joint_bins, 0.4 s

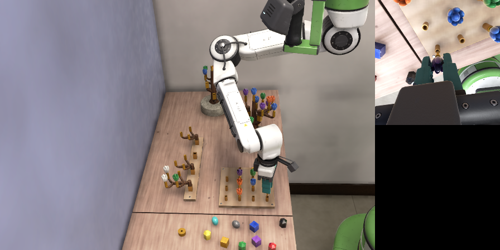R joints -11 84 -127 111 -111 59 -51, 482 292 84, 0 0 -100, 3 -100 0, 20. Torso joints 528. Base. Camera 246 1300 1149, 37 -71 -60, -92 -39 -10

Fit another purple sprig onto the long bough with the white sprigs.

145 155 138 127 163 125 71 0 128 128 128 128
